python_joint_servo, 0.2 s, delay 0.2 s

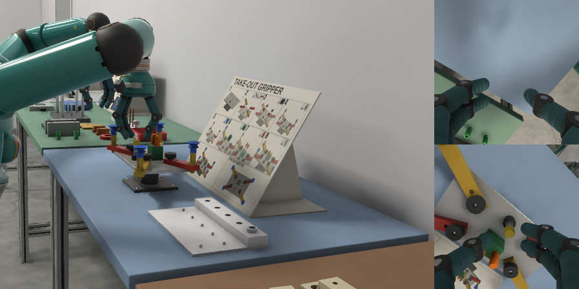R joints 134 56 -77 105 111 -94 -61, 454 -62 985, 2 -1 -100, -78 63 -2, 34, tips 0 -26 145, 12 25 147, -12 25 147. L joints 134 104 -81 120 -64 101 -94, 392 335 1005, 0 0 -100, -78 -63 0, 41, tips 0 30 145, 12 -29 146, -12 -29 146. Torso joints 365. Base. Camera 250 -1367 1217, 29 94 -19, 96 -29 5
right.servo_j([2.333, 0.975, -1.341, 1.839, 1.935, -1.637, -1.067])
right.gripper.move(0.034)
right.move_thumb(0.000, -0.026, 0.145)
right.move_index(0.012, 0.025, 0.147)
right.move_middle(-0.012, 0.025, 0.147)
left.servo_j([2.342, 1.823, -1.414, 2.103, -1.121, 1.764, -1.638])
left.gripper.move(0.041)
left.move_thumb(0.000, 0.030, 0.145)
left.move_index(0.012, -0.029, 0.146)
left.move_middle(-0.012, -0.029, 0.146)
torso.move(0.365)
base.move(0.000, 0.000, 0.000)

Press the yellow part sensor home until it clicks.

right.servo_j([2.371, 0.916, -1.344, 1.905, 1.920, -1.641, -0.944])
left.servo_j([2.342, 1.823, -1.414, 2.102, -1.121, 1.764, -1.638])
left.move_thumb(0.000, 0.029, 0.146)
left.move_middle(-0.012, -0.028, 0.147)
